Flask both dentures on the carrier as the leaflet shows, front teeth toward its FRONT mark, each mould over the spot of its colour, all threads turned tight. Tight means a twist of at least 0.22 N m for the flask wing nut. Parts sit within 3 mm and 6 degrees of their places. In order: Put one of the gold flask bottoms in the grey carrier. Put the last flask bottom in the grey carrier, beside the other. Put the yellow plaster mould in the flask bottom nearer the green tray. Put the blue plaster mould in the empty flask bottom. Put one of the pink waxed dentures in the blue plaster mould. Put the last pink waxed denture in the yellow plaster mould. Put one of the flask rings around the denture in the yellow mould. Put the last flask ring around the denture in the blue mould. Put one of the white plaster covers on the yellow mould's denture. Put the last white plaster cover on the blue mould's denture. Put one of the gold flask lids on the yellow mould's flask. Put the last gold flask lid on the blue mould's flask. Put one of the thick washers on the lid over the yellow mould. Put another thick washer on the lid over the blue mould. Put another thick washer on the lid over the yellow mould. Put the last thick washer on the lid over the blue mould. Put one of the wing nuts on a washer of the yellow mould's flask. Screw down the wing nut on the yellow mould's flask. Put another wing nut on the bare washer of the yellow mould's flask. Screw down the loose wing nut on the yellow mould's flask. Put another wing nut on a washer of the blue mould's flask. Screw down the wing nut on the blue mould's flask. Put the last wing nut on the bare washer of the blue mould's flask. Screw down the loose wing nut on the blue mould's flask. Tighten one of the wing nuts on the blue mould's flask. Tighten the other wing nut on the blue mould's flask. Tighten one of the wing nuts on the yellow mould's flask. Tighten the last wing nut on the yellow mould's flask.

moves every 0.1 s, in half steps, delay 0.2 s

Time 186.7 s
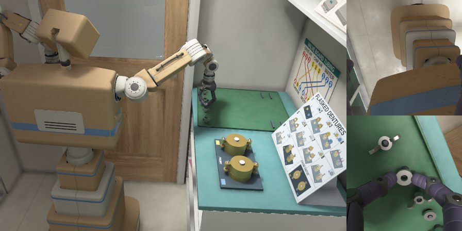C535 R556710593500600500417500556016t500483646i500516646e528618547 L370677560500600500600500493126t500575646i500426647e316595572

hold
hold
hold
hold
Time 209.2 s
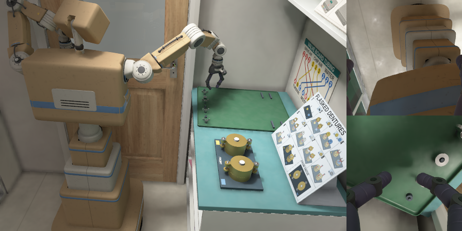C535 R568704626499600499410499456031t500476646i500523646e526614583 L372677599499600499600501494126t500575646i500426647e315595610

B482522499
hold
R507506504
hold
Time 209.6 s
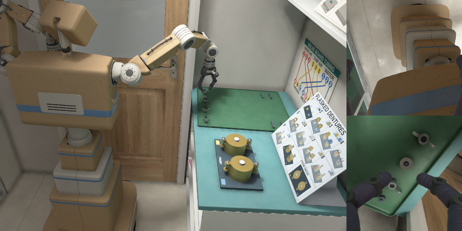C535 R557702617500600500410500456031t500476646i500523646e518614577 L360677591500600500600500493126t500575646i500426647e306595604

hold
hold
hold
hold
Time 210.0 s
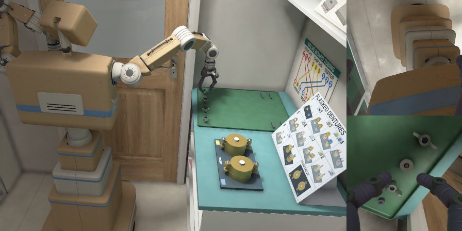C535 R558703618500600500410499456031t500476646i500523646e517614576 L361677592500600500600500493126t500575646i500426647e306595604

hold
hold
hold
R495514497
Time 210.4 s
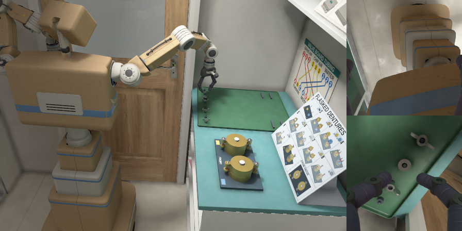C535 R557703617500600500410500456031t500476646i500523646e517614576 L361677591500600500600500493126t500575646i500426647e306595604

R492534498
R495542497
R497538497
R497528497
